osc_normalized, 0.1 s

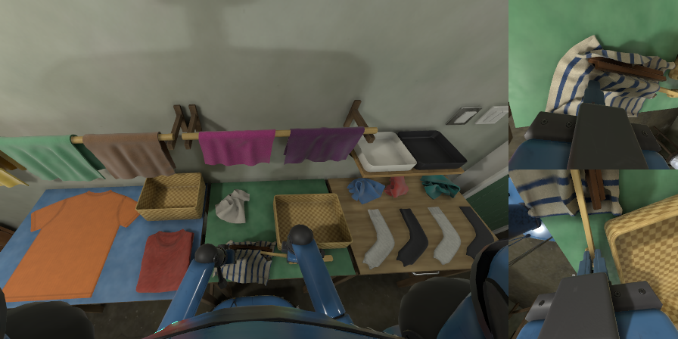R 320 -165 834, 0 0 -100, 98 -19 0, 8. L 329 78 797, 18 -28 -94, -5 -96 28, 0. Base. Head -3 52. Camera 105 -4 1684, 62 -3 -78, -5 -100 0

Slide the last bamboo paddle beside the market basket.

[-0.002, -0.019, -0.001, 0.000, 0.000, 0.000, 1.00, 0.000, 0.000, 0.000, 0.000, 0.000, 0.000, 1.00, 0.000, 0.000, 0.000, 0.000, 0.000]
